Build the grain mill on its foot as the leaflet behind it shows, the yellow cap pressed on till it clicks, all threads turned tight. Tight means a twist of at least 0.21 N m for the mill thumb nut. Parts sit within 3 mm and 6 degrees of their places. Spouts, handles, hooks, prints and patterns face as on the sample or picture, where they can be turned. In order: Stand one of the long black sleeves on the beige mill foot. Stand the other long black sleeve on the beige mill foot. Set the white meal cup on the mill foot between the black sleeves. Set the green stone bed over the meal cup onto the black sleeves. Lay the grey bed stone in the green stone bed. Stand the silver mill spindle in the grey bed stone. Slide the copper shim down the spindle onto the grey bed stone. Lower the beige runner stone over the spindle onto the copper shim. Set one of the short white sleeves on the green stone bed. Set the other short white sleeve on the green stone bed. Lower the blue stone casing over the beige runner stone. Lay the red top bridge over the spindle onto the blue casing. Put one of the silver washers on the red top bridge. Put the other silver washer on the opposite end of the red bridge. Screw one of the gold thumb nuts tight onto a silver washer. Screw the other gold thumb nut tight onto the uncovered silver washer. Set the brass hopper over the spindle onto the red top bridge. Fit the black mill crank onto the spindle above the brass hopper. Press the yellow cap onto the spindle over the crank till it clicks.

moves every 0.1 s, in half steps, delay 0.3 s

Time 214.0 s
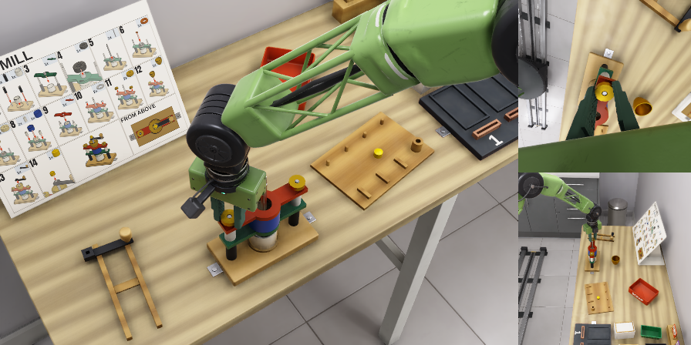C552 R487740413500600500415500553026e572603385

R500498500500580500500
R500498500500580500500
R500498500500580500500
R500498500500580500500
R500498500500580500500
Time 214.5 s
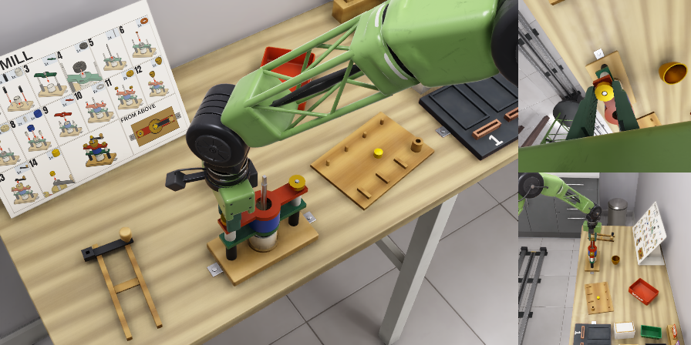C552 R487740413500600500475500597026e572603385

R500498500500580500500
R500498500500580500500
R500498500500580500500
R500498500500580500500
R500498500502580500500
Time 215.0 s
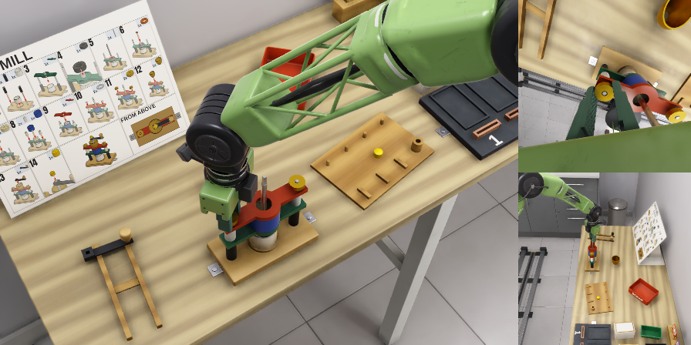C552 R487740413500600500548500588026e572603385

R500498500502580500500
R500498500500580500500
R500498500500580500500
R500498500500580500500
R500498500500580500500
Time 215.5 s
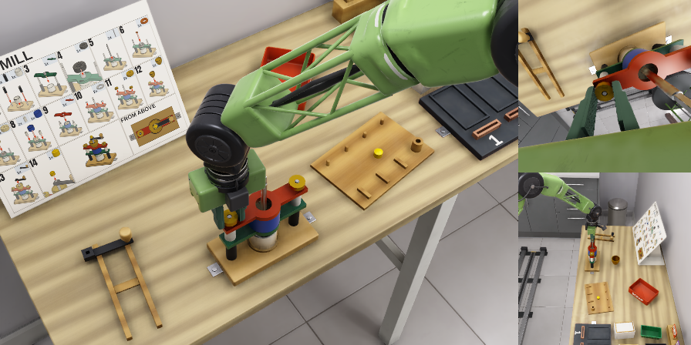C552 R487740413500600500595500531026e572603385

R500498500500580500500
R500498500500580500500
R500498500500580500500
R500498500500580500500
R500498500500580500500
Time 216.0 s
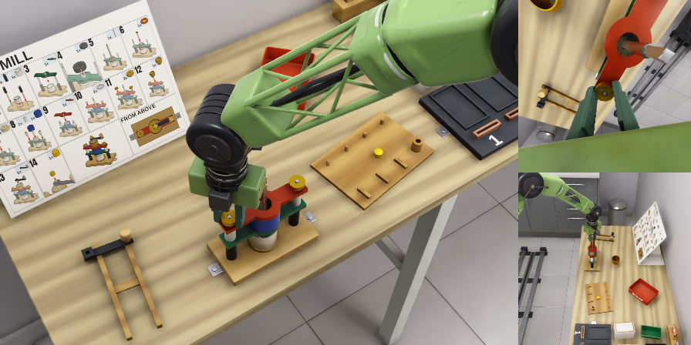C552 R487740413500600500591500458026e572603385

R500498500500580500500
R500498500500580500500
R500498500500580500500
R500498500500570500500
R500498500502552500500
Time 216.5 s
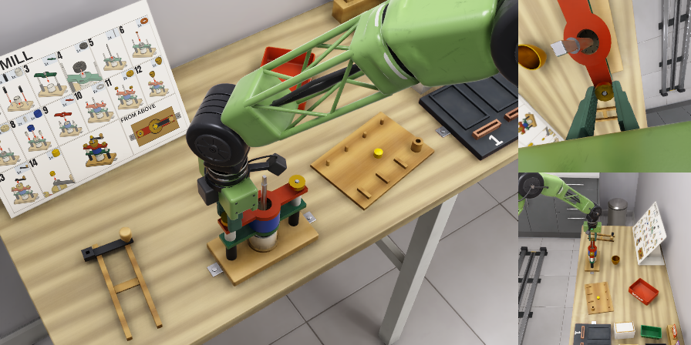C552 R487740413500600500537500407026e572603385

R500498500502530500500
R500498500500512500500
hold
hold
hold
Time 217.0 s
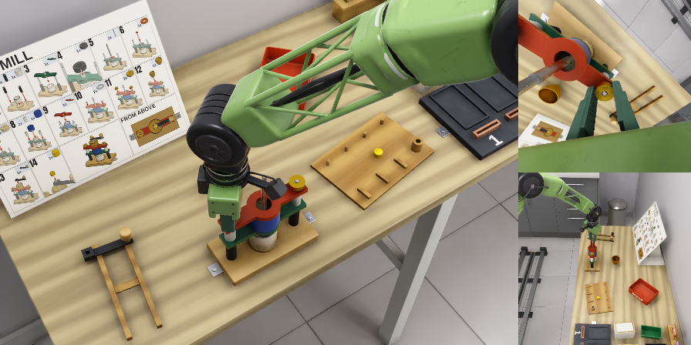C552 R487740413500600500489500401026e572603385

hold
R500496500
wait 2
R500496500500500500510
hold
R500496500
hold
R500502500500492500500
R500500500500462500500
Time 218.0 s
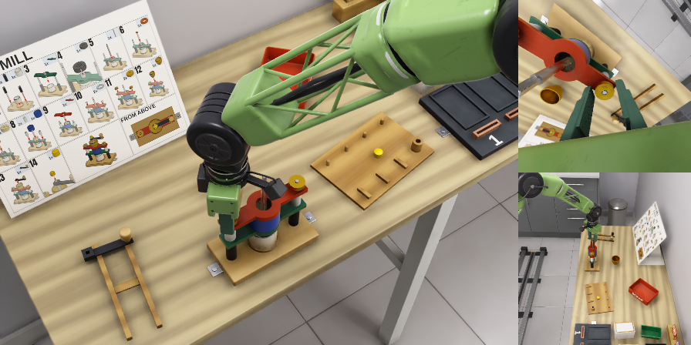C552 R487739413500600500489500401036e572603385

R500500500500434500500
R500500500500420500500
R500500500500418500500
R500500500500418500500
R500500500500418500500
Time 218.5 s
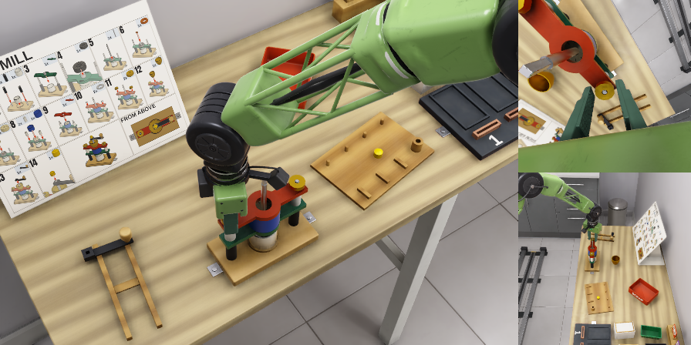C552 R487739413500600500531500405036e572603385

R500500500500418500500
R500500500500418500500
R500500500500418500500
R500500500500418500500
R500500500500418500500
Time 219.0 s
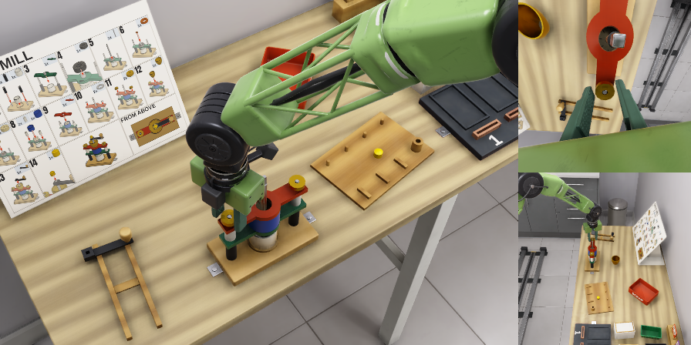C552 R487739413500600500589500453036e572603385

R500500500500418500500
R500500500500418500500
R500500500500418500500
R500500500500418500500
R500500500500418500500
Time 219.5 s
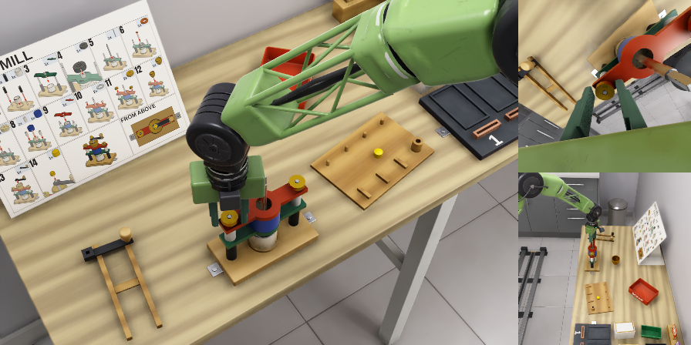C552 R487739413500600500596500529036e572603385

R500500500500418500500
R500500500500418500500
R500500500500418500500
R500500500500418500500
R500500500502418500500
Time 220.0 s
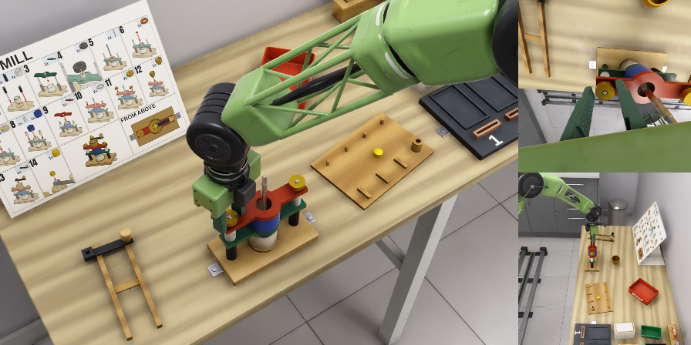C552 R487739413500600500548500588036e572603385

R500500500502418500500
R500500500500418500500
R500500502500418498500
R500500500500418498500
R500500498500418500500
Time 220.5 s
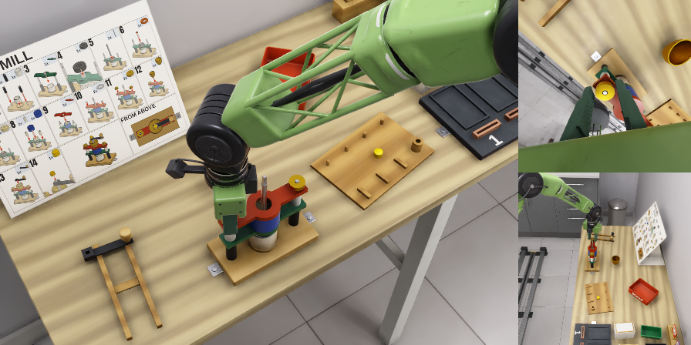C552 R487739413500600500473500596036e572603385

R500500500500418500500
R500500500500418500500
R500500500500420500500
R500500500500420500500
R500500500500418500500
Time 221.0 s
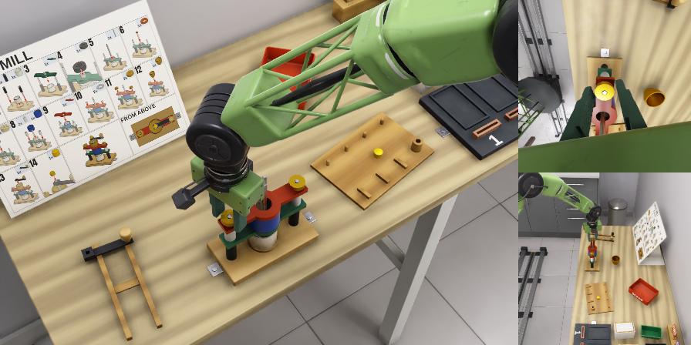C552 R487739413500600500413500550036e572603385

R500500500500418500500
R500500500500418500500
R500500500500424500500
R500502500500442500500
R500500500500464500500
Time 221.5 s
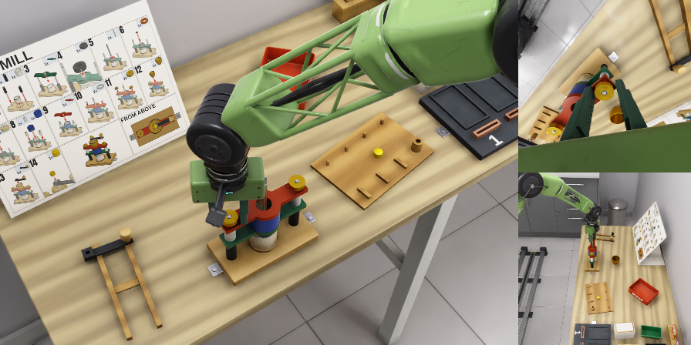C552 R487739413500600500403500476036e572603385

R500500502500484500500
hold
R500500500500500500500
R500500498500500500464
hold
